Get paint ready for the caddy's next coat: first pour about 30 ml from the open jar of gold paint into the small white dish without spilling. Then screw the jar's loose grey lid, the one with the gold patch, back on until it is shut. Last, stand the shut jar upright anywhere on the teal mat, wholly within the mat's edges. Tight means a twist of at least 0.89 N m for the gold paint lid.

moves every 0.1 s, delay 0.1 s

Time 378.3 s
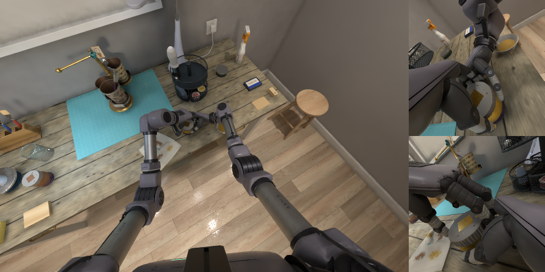C569 R479678335428542445440501580069t515508625i525594628m505589626r488543556l472541551e541629268 L478670333500600500433500426081t515501624i525405625m505406625r489460566l473462559e450643242

Ri503493501m498479496 L500500500500499500500m500499499
Ri503493501m498479497 Lt500496500i500505500m500503500
Ri503493501m498479497 Lt500494500i499507500m500505500
Ri503493501m498479496 Li499507500m500505500
Ri503493501m498479496 Lt500494500i499507500m500505500
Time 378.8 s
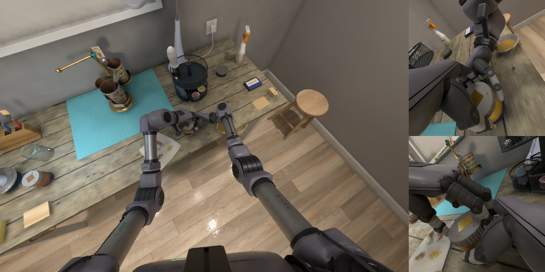C569 R479678335428542445440501580069t515508625i525594628m505589626r488543556l472541551e541629268 L478670333500600500433500426071t515496624i524411625m505409625r489460566l473462559e450643242

Ri503493501m498479496 Lt500495500i499506500m500501500
Ri503493501m498479496 Lt500492501i500504501m500503500
Ri503493501m498479496 Lt501478499i499511500m500511499r500500498l500500498
Ri503493501m498479496 L499500500t502464495i499518499m500518497r500500497
Ri503493501m498479496 L499501500500510500500t503461493i498520498m500519497l500500497
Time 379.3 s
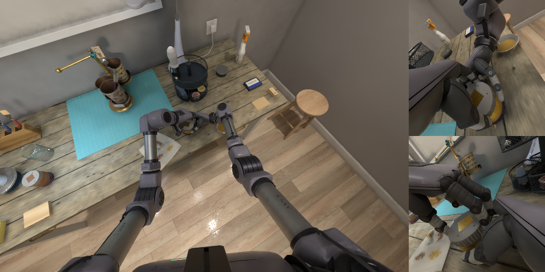C569 R479678335428542445440501580069t516508625i525594628m505589626r488543556l472541551e541629268 L478670333500600500433500426066t515493625i524413625m505411625r489459564l473462558e450643242

Ri503493501m498479496 L499501500500529500500i498521498m500520497r500500497
Ri503493501m498479496 L498501500500542500500r500500497l500500498
Ri503493501m498479496 L498501500500547500500t502462492l500500498
Ri503493500m498479496 L499501500499541500500t501461492r500500497l500500498
Ri503493500m498479496 L499500500499529499500
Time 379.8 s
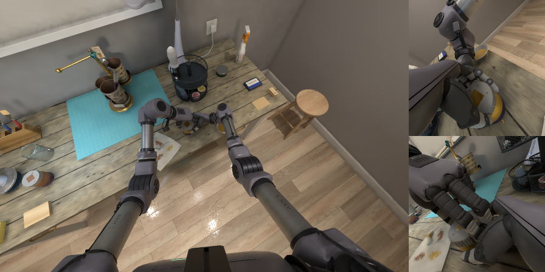C569 R479678335427542446441501580069t516508625i525594628m505589626r488543556l472541551e541629268 L478670333499600500402499481065t517493625i524413625m505411625r489459560l473462554e445634255

Ri503494500m498479496 L500500500500521499500t500462492r500499497l500499498
Ri503494500m498479496 L500501499500518500500
Ri503494500m498479496 L500500500500518500500
Ri503493501m498479496 L500500500500517500500r500499499l500499498
Ri503493500m498479496 L500500500500517500500
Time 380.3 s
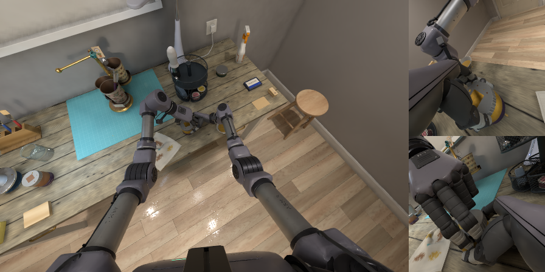C569 R479678335427542446441501581069t516508625i525594628m505589626r488543556l472541551e541629268 L477670333500600500401500515065t517493625i524413625m505411625r488458557l473461552e445627263

Ri503494501m498479497 L500501500499517501500
Rt502539493i503494501m498479497 L500500500499518501500t498462492r500499499l500499499
Rt501539492i503494500m498480496 L500500499500518500500
Ri503494500m498480496 L500501499500516500500t494461492i499521498l500499500
Ri503494501m498480497 L500501499500512500500
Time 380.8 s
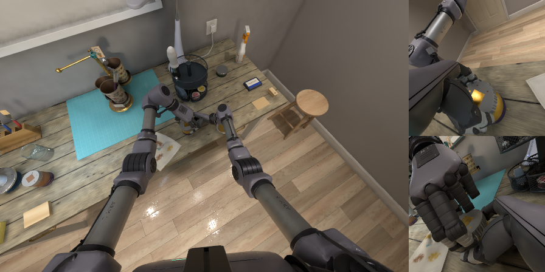C569 R478678335426542447442501582069t517507625i525594628m505588625r488543556l472541551e541630267 L477670334500600500409501541065t521493625i524414625m505412625r488457556l472460550e446619270

Ri503494501m498480497 L501500499500509500500t491461492i499521498
Rt500540492i503494501m498480497 L501501498500509501500
Rt499540492i503495501m498480497 L501501499500509501500
Ri503495500m499480497 L501500499500509500500t490461492i499520498
Ri503495500m499480497 L500500499500509500500
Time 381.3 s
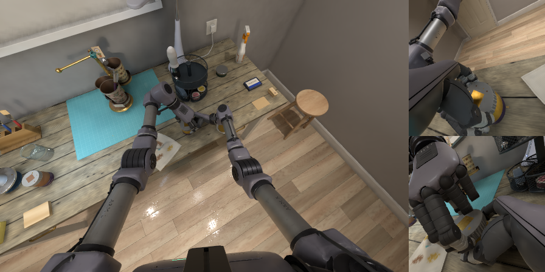C569 R479678335426542448443501582069t518507625i525593628m505589625r488543556l472541551e541631266 L477670334500600500414500551065t521493625i524414625m505413625r488457556l472460551e447616273

Ri504494501m499480497 L500501499500509500500t488461492i499519498m501518497
R500500500500500500500t498540492i504494501m499480498 L500500500500500500500i500520498m501518497
Ri504494501m499480498 Lt487461491i500520498m501518497
Ri504494501m499480498 Li500519498m501518496
Ri504494501m499480498 Li500519498m501519496
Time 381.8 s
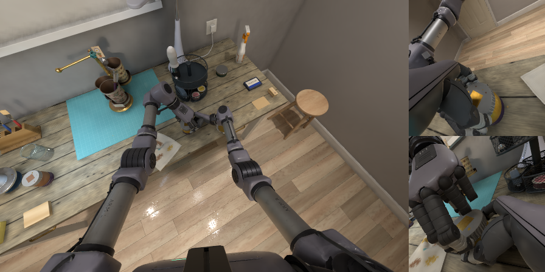C569 R479678336424542451446500584069t517507625i525594628m505589625r488543556l472541551e541632264 L477670334500600500413500549065t515493624i524415625m505412625r488457556l472460551e446616273

Ri504494501m499480498 Li500519498m501519496
Ri504494501m499480498 Li500519498m501519497
Ri504494501m499480498 Li500519498m501519497
Rt498540492i504494501m499480498 Li500519498m501519497
Ri504494501m499480498 Li500519498m501519496
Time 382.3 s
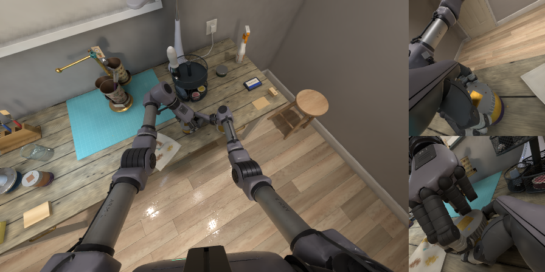C569 R479678336424542451446500584069t517507625i525594628m505589625r488543556l472541551e541632264 L477670334500600500413500549065t515493624i524415625m505412625r488457556l472460551e446617272

Ri504494501m499480498 Li500519498m501519496
Ri504494501m499480498 Li500519498m501519496
Rt497540492i504494501m499480498 Li500519498m501519497
R500500500500500500500i504494501m499480498 Li500519498m501519497
Ri504494501m499480498 Li500519498m501519496
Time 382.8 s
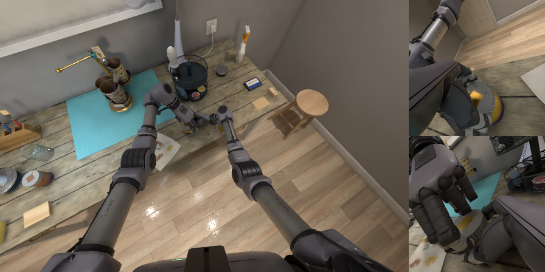C569 R479678336423541452447500585069t516507625i525593628m505589625r488543556l472541551e541633263 L477670334500600500413500549065t515493624i524415625m505412625r488457556l472460551e446617272

Ri504494501m499480498 Li500518498m501519496
Ri504494501m499480498 Li500518498m501519496
Rt498534494i502496500m499483498 Li500518498m501519497
Rt499515499i501498500m499493499 Lt495461492i500518498m501519497
Rt500499500i500501500m500500501 Li500518498m501519496
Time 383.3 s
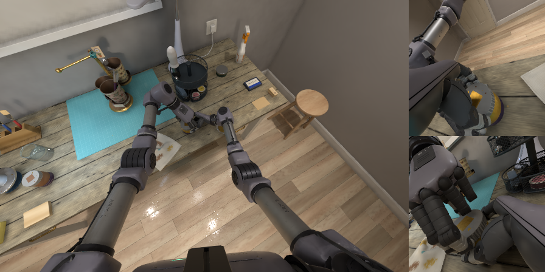C569 R479678336422541453448500586070t516506625i525594628m505589625r488543556l472541551e541634263 L477670334500600500413500550065t514493624i524415625m505412625r488457556l472460551e446616273

Rm500501500 Li500518498m501519496
Lt499462492i500518498m501520496
Rt500501500i500501500m500501500 Lt507463493i500517498m501522496
Rt500499500m500503500 Lt510463494i500517498
Rt500495499i500502499m500506500r500499502l500499502 Lt511463494i500517498
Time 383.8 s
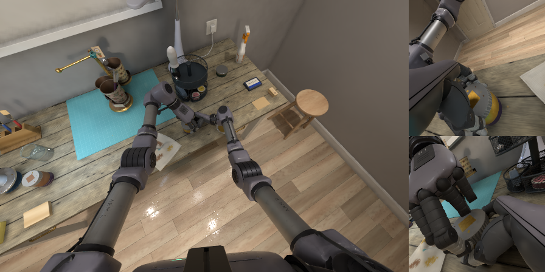C569 R479678336423541451446501584075t516504625i525596627m505591625r488543556l472541551e541632264 L477670334500600500415501552064t505492623i524416625m505410625r488457556l472460551e447616273

Rt500490499i501506498m500508500r500499505l501498505
Rt499489499i501510497r500498507l501497506
Rt499494500i501512496r500498506l500498505
Rt499500500r500499505l500499504 Lt508462493i499518498m500521496
R501500500i500503499
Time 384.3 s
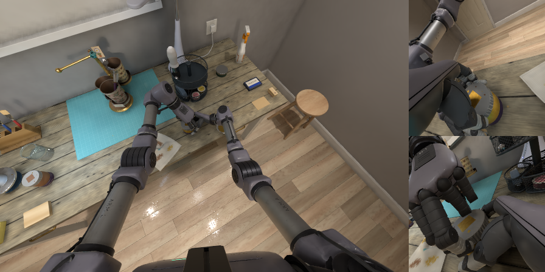C569 R479678336424542450446501584093t515493624i526604625m505598625r489540564l473537558e541632264 L477670334500600500415501552065t510493624i524415625m505411625r488457556l472460551e447616273

R507497505500499500500r500500502
R516494510
R525489518500500499500r500500501
R529484522
R528478522 L496493502500495500500t506461493m500520497
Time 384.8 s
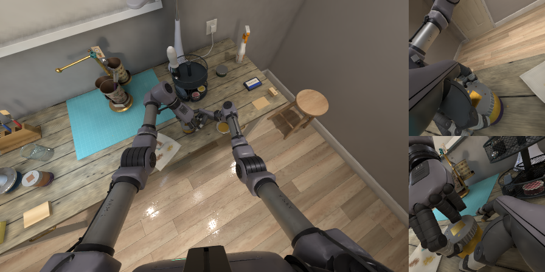C569 R488674342424542450445501584092t515495624i526606624m505598625r489540566l473537559e547628270 L477670334500600500415500552065t512493624i524415625m505411625r488457556l472460551e447616273

R525475519 L491484504500489500500
R520477515 L483480506500485500500
R515481512i500499500 L479480508500483500500
R509488507 L475485510500482500500
R503495503i500499501 L474492511500482500500
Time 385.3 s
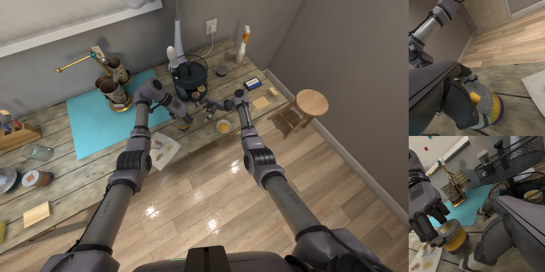C569 R497663350424542450445501584090t515495624i526602625m505598625r489540566l473537559e552624275 L468662337500600500404500528064t514493624i524416625m505411625r488457556l472460551e440619270

Ri500501500 L473498510500482500500
Ri500501500 L473500510500482500500
Ri500498500 L473500511500481500500
Ri500497500 L473499512500481500500
Ri500500499 L473499512501482500500t506461492
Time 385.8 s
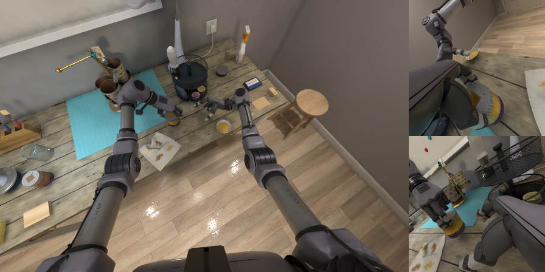C569 R497663350424542450445501584088t515495624i525598627m505598625r489540566l473537559e552624275 L454661343500600499400500494064t514493624i524416625m505411625r488457556l472460551e430619268

Ri500500499 L473500511501482500500
Ri500502498 L472500511500481500500
Ri500502498 L472500511500482500500
Ri500504498 L473500511501482501500
Ri500504498 L474500511501482501500t502461492
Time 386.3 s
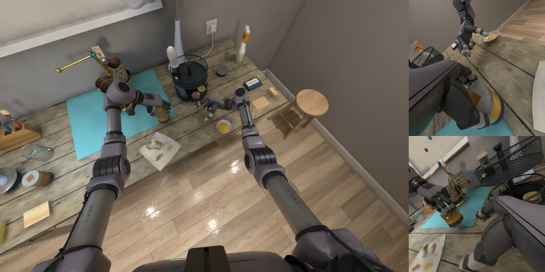C569 R497663350424542450445501584087t515495624i525595627m505598625r489540566l473537559e552624275 L439661349500600500408500462064t516493625i524416625m505411625r488457556l472460551e422619265

Ri500504498 L473500511500481500500
Ri500504498 L473499511500482500500
Ri500504498 L475501510501484500500
Ri500504498 L478505509501485500500
Ri500504498 L482511507500487501500
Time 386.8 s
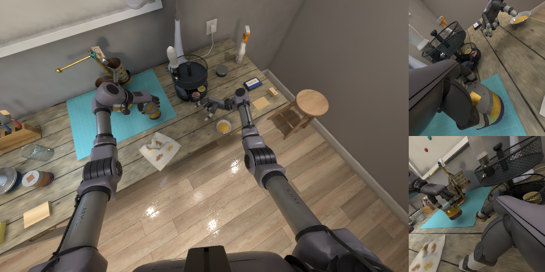C569 R497663349424542450445501584087t515495624i525595627m505598625r489540566l473537559e552624275 L426663354501600500424501435064t515493624i524416625m505411625r488457556l472460551e416618263

Ri500504498 L485516506500490501500
Ri500504498 L489517504500494500500
Ri500504498 L493514503501496500500
Ri500505498 L496508502
Ri500505498
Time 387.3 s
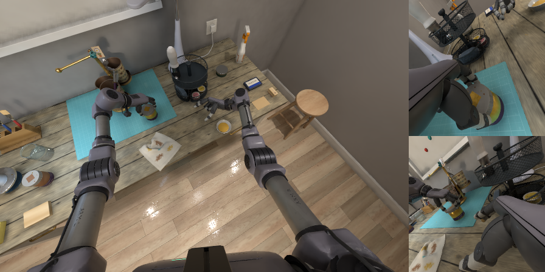C569 R497663350424542450445501584087t515495624i525594628m505598625r489540566l473537559e552624275 L421670356501600500432501426064t515492624i524416625m505411625r488457556l472460551e416618263

Ri500505498
Ri500504498
Ri500504498
Ri500504498 L500501500
Ri500504498
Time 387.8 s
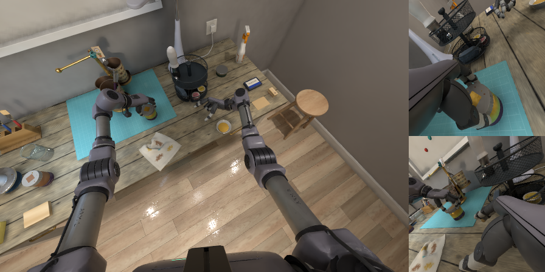C569 R497663350424542450445501584087t515495624i525595627m505598625r489540566l473537559e552624275 L421670356500600501432501426064t515492624i524416625m505411625r488457556l472460551e416618263

Ri500504498
Ri500504498 L500500500
Ri500504498
Ri500505498
Ri500505498
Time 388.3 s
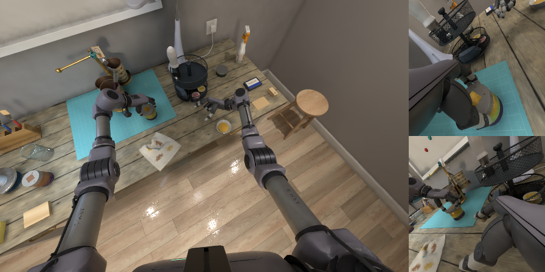C569 R497663350424542450445501584087t515495624i525594628m505598625r489540566l473537559e552624275 L421670356500600500432500426064t515492624i524416625m505411625r488457556l472460551e416618263

Ri500505498
Ri500504498
Ri500504498
Ri500504498
Ri500504498
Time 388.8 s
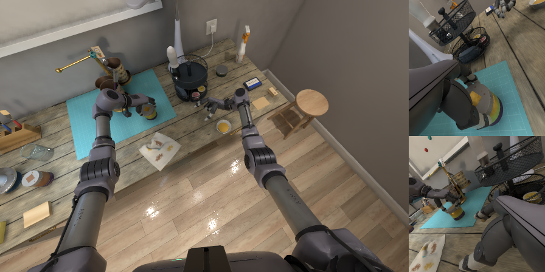C569 R497663350424542450445501584087t515495624i525595627m505598625r489540566l473537559e552624275 L421670356500600500432501426064t515492624i524416625m505411625r488457556l472460551e416618263

Ri500504498 Lt502474497i500511499m499513498
Ri500504498 Lt500494500i500503500m500503500
Ri500505498 Lt500501500i500499500m500499500
Ri500505498
Ri500505498 Lt500501500i500499500m500499500
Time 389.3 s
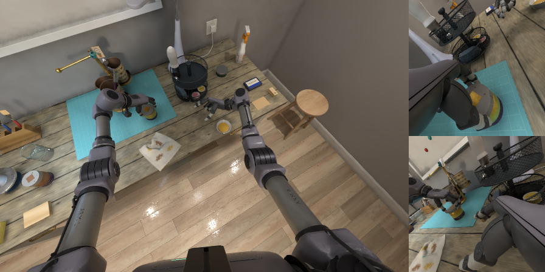C569 R497663350424542450445501584087t515495624i525595627m505598625r489540566l473537559e552624275 L421670356500600500432501426068t515495624i524414625m505409625r488457556l472460551e416618263

Ri500504498 Li500499500
Ri500504498 Lt500503500i500496500m500497500
Ri500504498 Lt501507500i501493500m500492500r500502504l500501503
Ri500504498 Lt500508500i501491500m500490500r500503506l501502505
Ri500504498 Lt500509500i501491500m500490500r500502508l501502506
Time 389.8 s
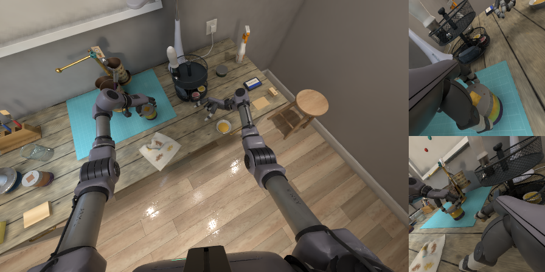C569 R497663350424542450445501584087t515495624i525595628m505598625r489540566l473537559e552624275 L421670356500600500432500426082t515501624i525407625m505402625r488459559l472461553e416618263

Ri500504498 Lt500505500m500495500l500502505
Ri500504498 Lt500502500m500499500r500500504l500501504
Ri500505498 L500496500
Ri500505498 L500484500m500502500r500500502
Ri500505498 L500473496502500501500m500503500
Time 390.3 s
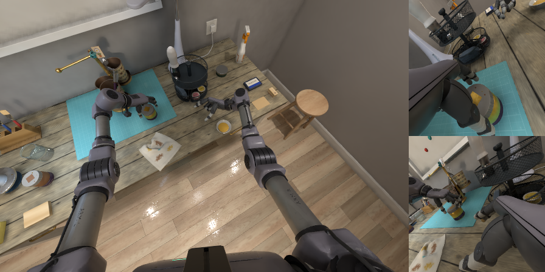C569 R497663349424542450445501584087t515495624i525595627m505598625r489540566l473537559e552624275 L421667356500600500432501426092t515506624i525401625m505398625r489460565l473463559e415618263

Ri500504498 L502467486507500502500
Ri500504498 L505469475512500502500
Ri500504498 L506475468515500502500
Ri500504498 L506480469515500502500
Ri500504498 L505484474513501502500
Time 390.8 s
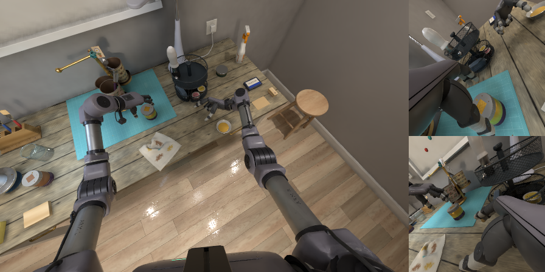C569 R497663349424542450445501584087t515495624i525595628m505598625r489540566l473537559e552624275 L423652345495598521432513428090t515506624i525401625m505400625r489460566l473463559e408630244

Ri500504498 L504488481510501501500
Ri500505498 L502494490
Ri500505498 L501498497
Ri500505498
Ri500504498 L500500500500500500500
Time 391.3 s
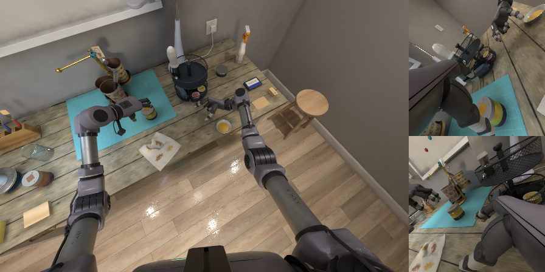C569 R497663350424542450445501584087t515495624i525595627m505598625r489540566l473537559e552624275 L424649340495595530432518429090t515506624i525401625m505400625r489460566l473463559e405632236

Ri500504498
Ri500504498
Ri500504498
Ri500504498
Ri500504498
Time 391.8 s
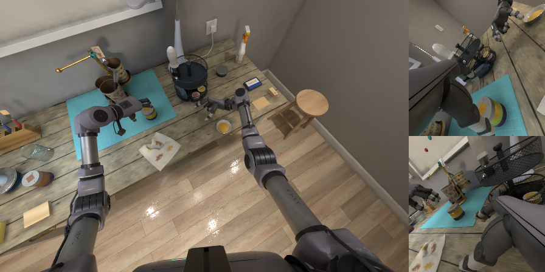C569 R497663350424542450445501584087t515495624i525594628m505598625r489540566l473537559e552624275 L424649340494595530432518429090t515506624i525401625m505400625r489460566l473463559e405633236

Ri500504498
Ri500505498
Ri500505498
Ri500505498
Ri500504498
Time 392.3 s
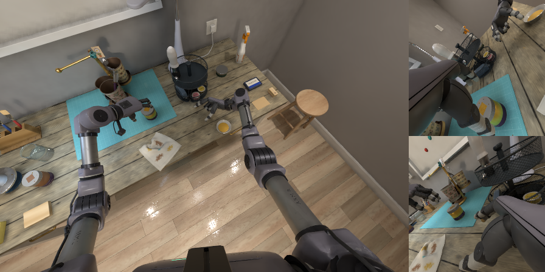C569 R497663350424542450445501584087t515495624i525595627m505598625r489540566l473537559e552624275 L424649340494595530432518429090t515506624i525401625m505400625r489460566l473463559e405633236

Ri500504498
Ri500504498
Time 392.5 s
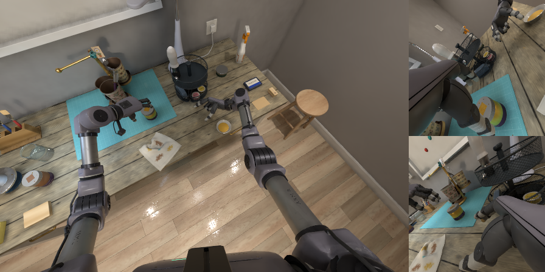C569 R497663350424542450445501584087t515495624i525595627m505598625r489540566l473537559e552624275 L424649340494595530432518429090t515506624i525401625m505400625r489460566l473463559e405633236

Ri500504498
Ri500504498
Ri500504498
Ri500505498
Ri500505498
Ri500505498
Ri500504498
Ri500504498
Ri500504498
Ri500504498
Ri500504498
Ri500504498
Ri500504498
Ri500505498
Ri500505498
Ri500505498
Ri500504498
Ri500504498
Ri500504498
Ri500504498
Ri500504498
Ri500504498
Ri500505498
Ri500505498
Ri500505498
Ri500504498
Ri500504498
Ri500504498
Ri500504498
Ri500504498
Ri500504498
Ri500504498
Ri500505498
Ri500505498
Ri500505498
Ri500504498
Ri500504498
Ri500504498
Ri500504498
Ri500504498
Ri500504498
Ri500505498
Ri500505498
Ri500505498
Ri500504498
Ri500504498
Ri500504498
Ri500504498
Ri500504498
Ri500504498
Ri500504498
Ri500505498
Ri500505498
Ri500505498
Ri500504498
Ri500504498
Ri500504498
Ri500504498
Ri500504498
Ri500504498
Ri500505498
Ri500505498
Ri500505498
Ri500504498
Ri500504498
Ri500504498
Ri500504498
Ri500504498
Ri500504498
Ri500504498
Ri500505498
Ri500505498
Ri500505498
Ri500504498
Ri500504498
Ri500504498
Ri500504498
Ri500504498
Ri500504498
Ri500505498
Ri500505498
Ri500505498
Ri500504498
Ri500504498
Ri500504498
Ri500504498
Ri500504498
Ri500504498
Ri500504498
Ri500505498
Ri500505498
Ri500505498
Ri500504498
Ri500504498
Ri500504498
Ri500504498
Ri500504498
Ri500504498
Ri500505498
Ri500505498
Ri500505498
Ri500504498
Ri500504498
Ri500504498
Ri500504498
Ri500504498
Ri500504498
Ri500504498
Ri500505498
Ri500505498
Ri500505498
Ri500504498
Ri500504498
Ri500504498
Ri500504498
Ri500504498
Ri500504498
Ri500504498
Ri500505498
Ri501505498
Ri500505498
Ri500504498
Ri500504498
Ri500504498
Ri500504498
Ri500504498
Ri500504498
Ri500504498
Ri500505498
Ri500505498
Ri500505498
Ri500504498
Ri500504498
Ri500504498
Ri500504498
Ri500504498
Ri500504498
Ri500505498
Ri500505498
Ri500505498
Ri500504498
Ri500504498
Ri500504498
Ri500504498
Ri500504498
Ri500504498
Ri500504498
Ri500505498
done
